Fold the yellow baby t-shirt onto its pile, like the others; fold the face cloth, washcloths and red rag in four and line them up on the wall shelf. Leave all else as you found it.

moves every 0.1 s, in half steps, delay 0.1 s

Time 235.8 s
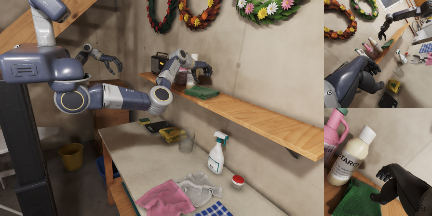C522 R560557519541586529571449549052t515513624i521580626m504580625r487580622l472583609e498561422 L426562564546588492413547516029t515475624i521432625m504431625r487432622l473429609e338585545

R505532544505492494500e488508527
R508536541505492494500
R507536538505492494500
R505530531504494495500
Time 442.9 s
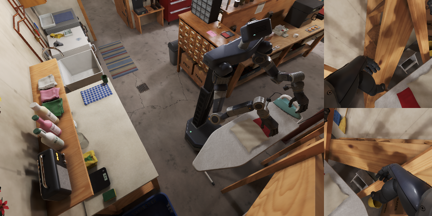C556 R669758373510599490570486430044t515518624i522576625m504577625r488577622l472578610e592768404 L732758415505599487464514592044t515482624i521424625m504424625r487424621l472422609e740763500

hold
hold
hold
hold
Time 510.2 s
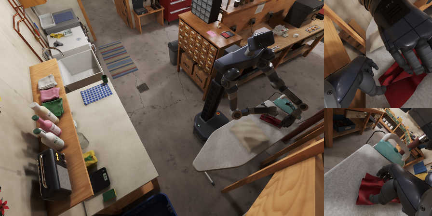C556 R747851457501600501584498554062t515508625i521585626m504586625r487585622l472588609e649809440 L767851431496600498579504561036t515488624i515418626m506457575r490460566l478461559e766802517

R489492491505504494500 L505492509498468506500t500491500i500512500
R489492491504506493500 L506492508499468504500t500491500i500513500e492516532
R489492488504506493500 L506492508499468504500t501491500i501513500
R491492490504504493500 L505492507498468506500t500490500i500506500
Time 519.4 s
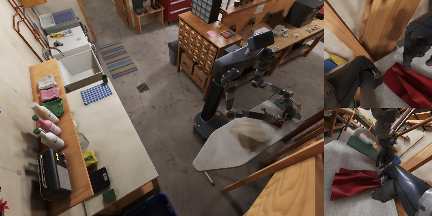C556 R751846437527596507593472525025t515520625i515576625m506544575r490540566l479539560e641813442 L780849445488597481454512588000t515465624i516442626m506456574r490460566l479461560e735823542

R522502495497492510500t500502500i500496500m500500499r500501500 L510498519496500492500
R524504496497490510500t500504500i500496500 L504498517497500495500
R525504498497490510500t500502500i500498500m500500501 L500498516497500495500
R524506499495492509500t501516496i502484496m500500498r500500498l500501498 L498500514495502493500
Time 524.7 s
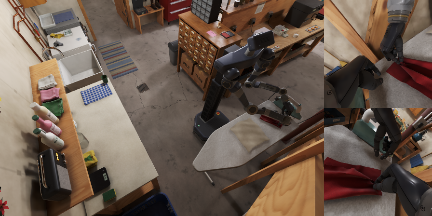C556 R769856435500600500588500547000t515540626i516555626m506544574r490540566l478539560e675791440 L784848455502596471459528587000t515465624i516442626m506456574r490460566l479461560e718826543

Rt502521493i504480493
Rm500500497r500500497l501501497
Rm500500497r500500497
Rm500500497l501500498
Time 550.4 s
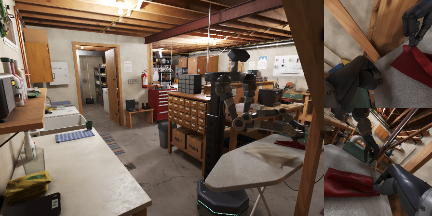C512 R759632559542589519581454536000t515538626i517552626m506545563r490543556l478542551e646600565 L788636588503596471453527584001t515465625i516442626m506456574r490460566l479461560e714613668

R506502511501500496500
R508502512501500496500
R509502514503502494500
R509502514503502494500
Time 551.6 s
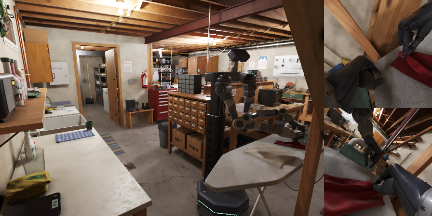C512 R766635566551583522576444534000t515538626i517552626m506545563r490543556l478542551e649601570 L788636588503596471453527584001t515465625i516442626m506456574r490460566l479461560e714613668

R503510508500500497500
R500510506500500497500
R496512502
R493512496
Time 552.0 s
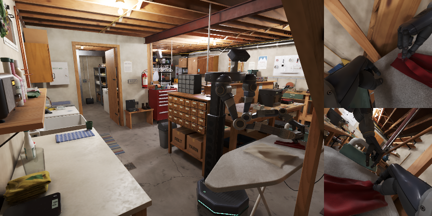C512 R767638567553582523575443533000t515538626i517552626m506545563r490543556l478542551e650601571 L788636588503596471453527584001t515465625i516442626m506456574r490460566l479461560e714613668

R491512495
R490512493
R490510496
R493506496
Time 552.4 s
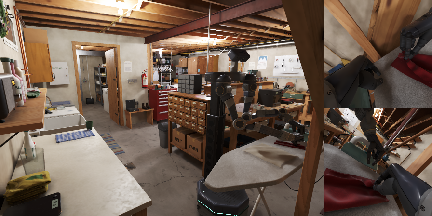C512 R766641566553582523575442533000t515538626i517552626m506545563r490543556l478542551e650602571 L788636588503596471453527584001t515465625i516442626m506456574r490460566l479461560e714613668

R496502499
hold
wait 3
Rt501513495i502490496m500500503r500499502l500499501
Rt500502498i500501499m500499506r500499504l501497503
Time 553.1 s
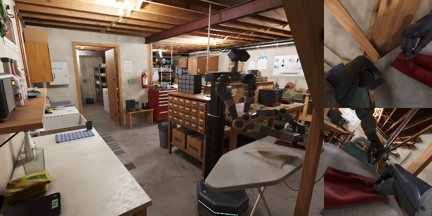C512 R765641566553582523575443533000t515538626i517552626m506545563r490543556l478542551e650602571 L788636588503596471453527584001t515465625i516442626m506456574r490460566l479461560e714613668

Rt500495499i498511501m500499510r500497507l501498507
Rt500494499i499509499m500499508r500498507
Rt500493500i499508500m500500505r500499505l500500504
Rt500497500i500503500m500500502l500500502
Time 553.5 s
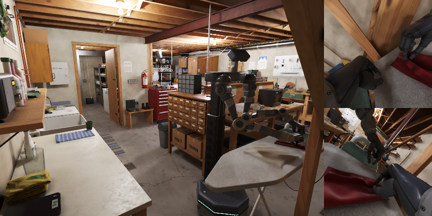C512 R765641566553582523575443533002t515534624i516560625m506543573r490540564l479539558e650602571 L788636588503596471453527584001t515465625i516442626m506456574r490460566l479461560e714613668

Ri500501500m500500501r500500502
hold
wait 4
R497498500 L496498499
R496496499499500501500 L493498493500500503500
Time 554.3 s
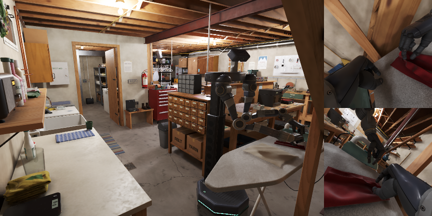C512 R765641566553582523575442533005t515532624i516561625m506544574r490540566l479539559e650602571 L788636588503596471453527584001t515465625i516442626m506456574r490460566l479461560e714613668

R494492495 L488500486502500507500
R494490495499502504500 L487500482502500510500
R494490495499502504500 L486500479502498510500
R493490493499502504500t500504500i500497500 L486498479500498508500
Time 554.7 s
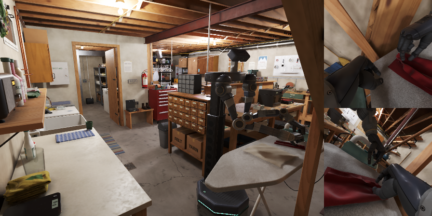C512 R764640565551583522576445533005t515532624i516561625m506544574r490540566l479539559e649602571 L786636585498596472451523584001t515465625i516442626m506456574r490460566l479461560e717613669

R493490493t500505500 L485498481500500508500
R494490495497500503500t500505500i500496500 L485500481502500510500
R495494493499502504500t500505500i500496500 L485500481502500510500
R497498492499502504500t499504500i500496500 L486500479502500510500
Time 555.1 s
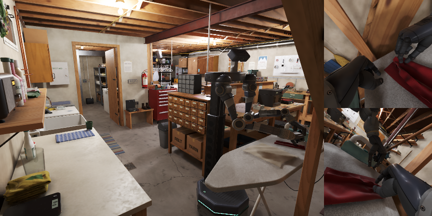C512 R763639563549585521578447533000t515537624i516558625m506544574r490540566l479539559e648602570 L783636581492596473449519584001t515465625i516442626m506456574r490460566l479461560e721612669

R500498492499502501500t500504500i501496500 L486500479502500510500e531496504
R500498492499502501500t500504500i501496500 L486500479503500508500
R497498492499502504500i500496500e501494487 L488500481503500508500
R497498492499502504500t500505498i500496498e501492487 L486500479502500510500
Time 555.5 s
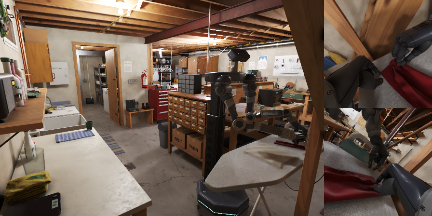C512 R764639561547586519580449532000t515541625i517554626m506544574r490540566l479539559e649601569 L780636576485596476448513584001t515465625i516442626m506456574r490460566l479461560e726611669

R498498493499502501500t501511496i502490496m500500497r500500497l500500498 L485500481502500510500
R498502493499502501500t501506498i501495498l501500497 L485502481503500508500
R498510496497502503500m500500497r500500497 L487502482503500508500
R500516497m500500497r500500497l501501498 L485502484503502508500
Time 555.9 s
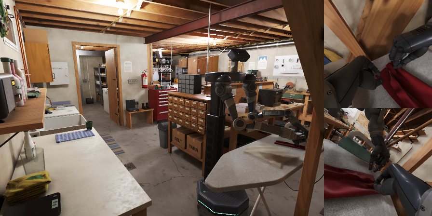C512 R763639559546587518581451531000t515542624i517553625m506544572r490540563l479539557e649600567 L777637572478595478447507585001t515465625i516442626m506456574r490460566l479461560e731610668

R500516500500500503500i500496499m500500497r500501498l500501498 L487500488502502507500
R500512500 L491500492502502504500
Rt500507498i501493498 L494498497500502503500
Rt501513496i502487495m500500499r500501499 L496498499
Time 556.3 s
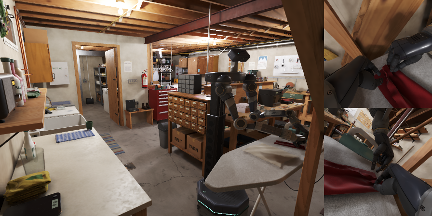C512 R764643559544588517582453531000t515542624i516554626m506544569r490541561l479540555e650600567 L775638569473594480448503585001t515465625i516442626m506456574r490460566l479461560e735609666

Rt502516494i503485494m500500497r500501497l500501498 L497498500500500500500
hold
R497500500m500500497r499501497l500501498 L499498501
R497502500m500501498r499501498l500501498
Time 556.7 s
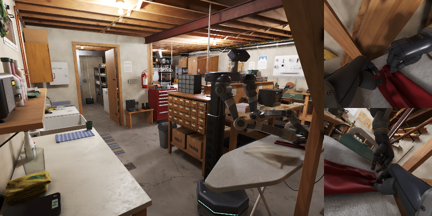C512 R764643559544588517582453531000t515544624i518553626m506544566r490542559l478541553e650600567 L774637569473594480448503586001t515465625i516442626m506456574r490460566l479461560e735609666

R496506502m500501498r500501498
R497506503m500501498
R499506501
R499504501
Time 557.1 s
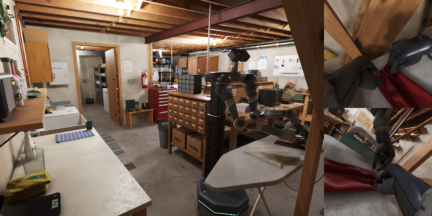C512 R764644559544588517582453531000t515544624i518553626m506545563r490543556l478542551e650600567 L774637569473594480448503586001t515465625i516442626m506456574r490460566l479461560e735609666

R499506501t502514495
R499506501
hold
hold
R499506501 L499500499501496501500
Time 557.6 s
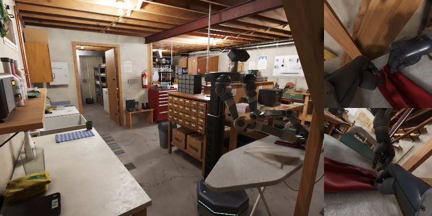C512 R764644559544588517582452531000t515545624i518554626m506545563r490543556l478542551e651600567 L774637569473594480448503586001t515465625i516442626m506456574r490460566l479461560e735609666

L501502496503492503500
L502504491503488503500
L501506490504486504500
L501508490506484505500
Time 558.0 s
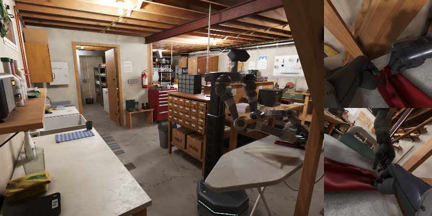C512 R764644558544588517582452531000t515545624i518554626m506545563r490543556l478542551e651600567 L775638568473594480444501583001t515465625i516442626m506456574r490460566l479461560e736609665

L502508489507484504500
L502506489506484503500
L502506489504484504500
L501510493504488504500
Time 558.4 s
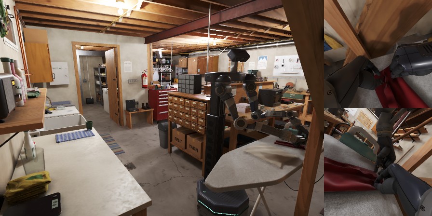C512 R764644558544588517582452531000t515545624i518554626m506545563r490543556l478542551e651600567 L775640565472594481433495574001t515465625i516442626m506456574r490460566l479461560e738608663

L498512496503494503500
L497514497
L494514497500498500500
L496512499
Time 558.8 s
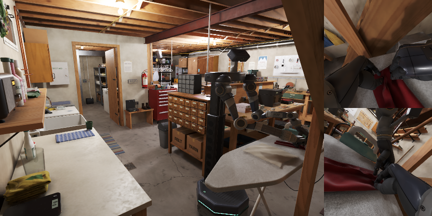C512 R764644558544588517582452531000t515545624i518554626m506545563r490543556l478542551e651600567 L775643564471594482430492571001t515465625i516442626m506456574r490460566l479461560e738608662

L499508499500498500500
hold
R497508503
L499498501
Li500499500
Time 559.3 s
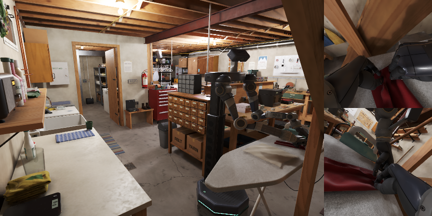C512 R764644558544588517582452531000t515545624i518554626m506545563r490543556l478542551e651600567 L775644564471594481429492570001t515465625i516442626m506456574r490460566l479461560e738608662

R500506503
hold
L499500501
hold
hold
L499502499
hold
hold
L499500501
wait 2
L502500504
L506500508
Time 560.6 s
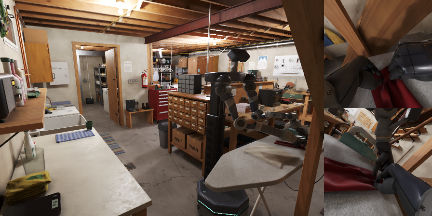C512 R764644558544588517582452531000t515545624i518554626m506545563r490543556l478542551e651600567 L775644564471594481429492570001t515465625i516442625m506456574r490460566l479461560e737608662

L507500510
L509500508
L509500508i499499500
L509500511
